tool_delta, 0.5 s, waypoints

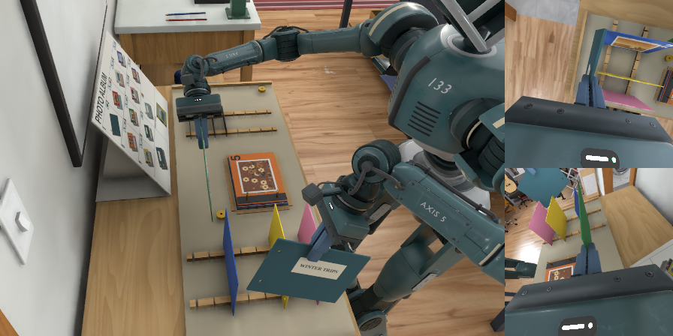R -83 715 817, 17 44 -88, -99 7 -15, 1. L 143 649 458, -35 92 -18, -16 14 98, 3. Base. Camera 884, 4 70 72, 100 -5 0

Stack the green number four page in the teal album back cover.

R462447463520492562499 L500500500500500500497 B500500500
